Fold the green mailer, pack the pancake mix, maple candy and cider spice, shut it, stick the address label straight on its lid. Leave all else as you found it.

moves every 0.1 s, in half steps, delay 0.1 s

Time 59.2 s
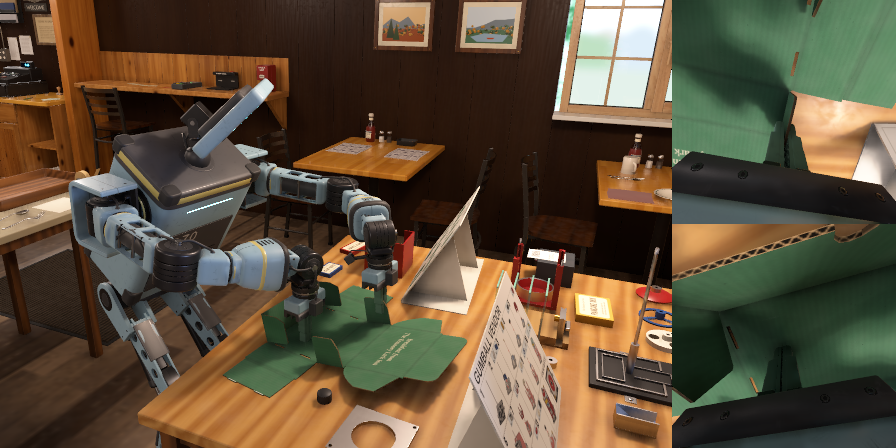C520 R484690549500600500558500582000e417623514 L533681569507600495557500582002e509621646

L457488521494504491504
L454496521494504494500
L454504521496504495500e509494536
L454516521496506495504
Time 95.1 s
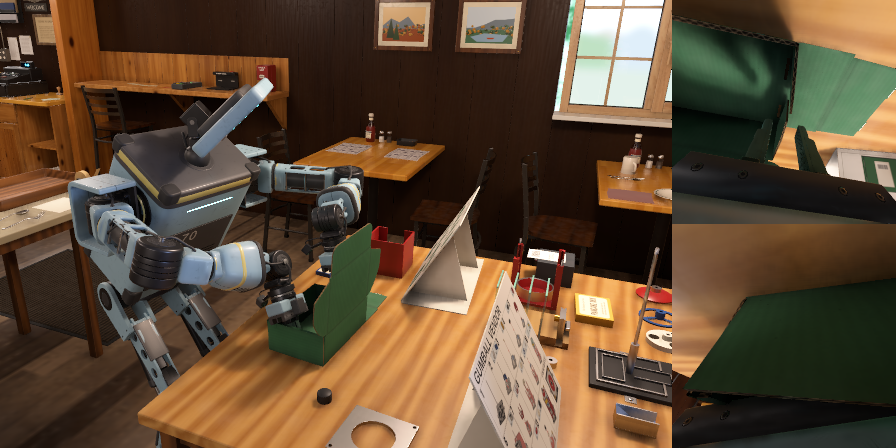C520 R483688534533586461546522586004e409619507 L511674583524596486550500586039e514617666

L530482570507498530500e503492568
L537496578506500529500e500498573
L540510581504500524500e497506573
L542524577504502516500
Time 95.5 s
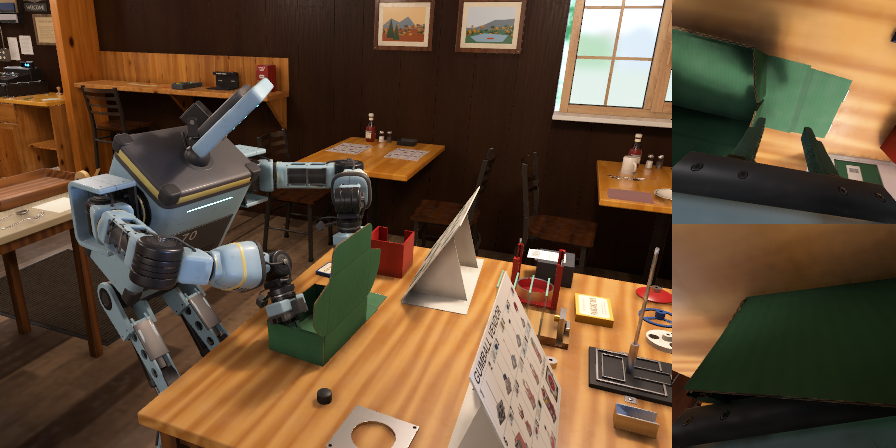C520 R483688534533586461546522586004e409619507 L515668598504600491548506588050e515615679

L540540569
L536554557
L523568535
L512570514
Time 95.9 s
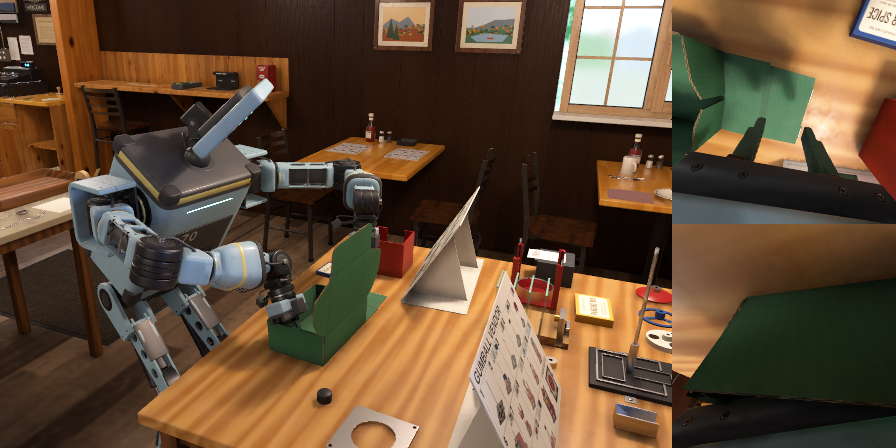C520 R483688534533586461546522586004e409619507 L523676613497600493548508587050e513619693

L508548502502500501500
L505518499
hold
hold
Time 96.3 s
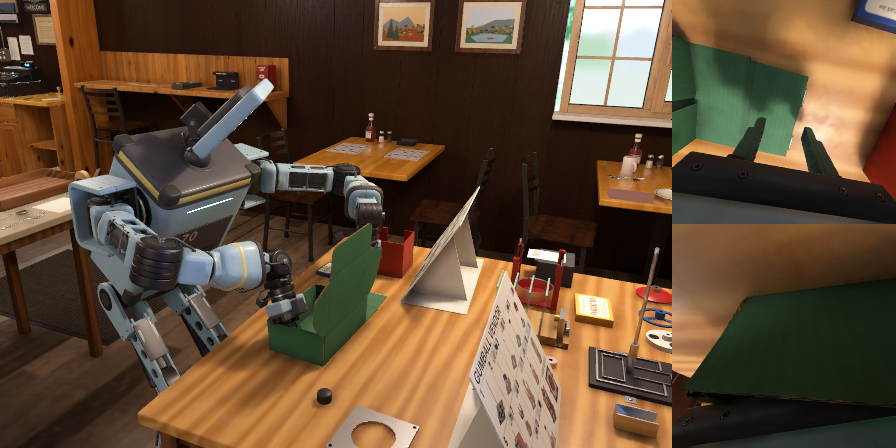C520 R483688534533586461546522586004e409619507 L525685616496600493548508587050e513623694

hold
L503526495e500502496
L502548492500498500500
L502546492
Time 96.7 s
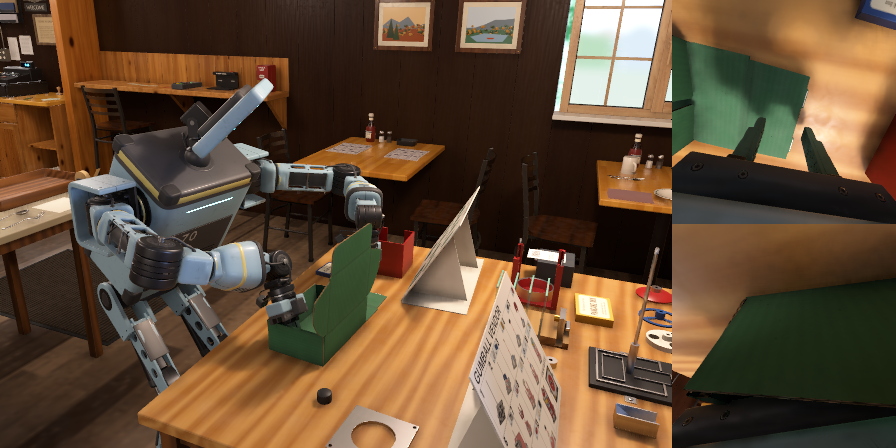C520 R483688534533586461546522586004e409619507 L525688616496600493548507588050e513623694

L501530491
L496514484
L491510476
L491510476
